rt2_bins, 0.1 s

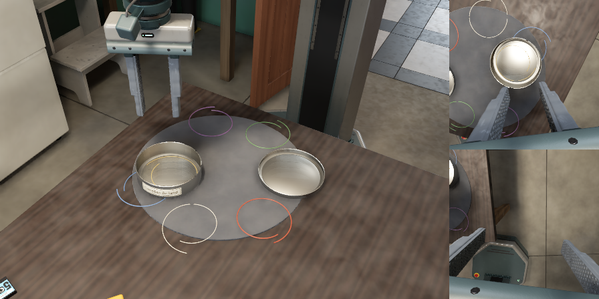R 664 -148 286, 0 0 -100, 0 -100 0, 128. L 753 129 133, 0 0 -100, 64 -77 0, 50. Camera 1151 632 615, -55 -49 -68, -67 75 1

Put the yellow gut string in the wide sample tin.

0 128 128 128 128 128 128 0 128 128 129 128 128 128 155
